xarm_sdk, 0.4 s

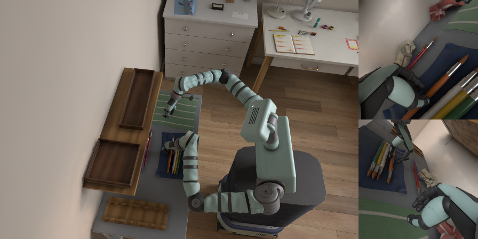R 631 -221 868, 4 5 -100, 59 81 7, 16, tips 13 25 104, 18 53 105, 4 54 106. L 600 -17 826, 0 0 -100, -100 3 0, 17, tips 12 -24 105, 18 -54 106, 3 -53 105. Base. Camera 523 629 2111, 3 -55 -83, -99 -12 4
right.set_servo_cartesian([631.0, -221.0, 867.7, 176.0, 0.1, 143.8])
right.set_gripper_position(167)
right.move_thumb(12.9, 24.9, 104.2)
right.move_index(17.7, 53.2, 105.3)
right.move_middle(3.9, 53.5, 105.6)
left.set_servo_cartesian([600.0, -16.7, 825.5, -179.7, 0.0, -91.5])
left.set_gripper_position(183)
left.move_thumb(12.2, -23.6, 105.0)
left.move_index(17.8, -53.7, 105.9)
left.move_middle(3.3, -53.5, 105.5)
base.move(0.0, 0.0, 0.0)

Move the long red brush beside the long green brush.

right.set_servo_cartesian([631.1, -221.2, 867.5, 176.0, 0.1, 143.8])
right.set_gripper_position(170)
right.move_thumb(13.0, 25.0, 104.2)
right.move_index(17.7, 52.9, 105.2)
right.move_middle(3.9, 53.4, 105.6)
left.set_servo_cartesian([641.7, -25.0, 836.1, -179.9, 0.1, -91.0])
left.set_gripper_position(175)
left.move_thumb(12.2, -24.6, 105.1)
left.move_index(17.8, -53.7, 104.9)
left.move_middle(3.3, -53.6, 105.4)
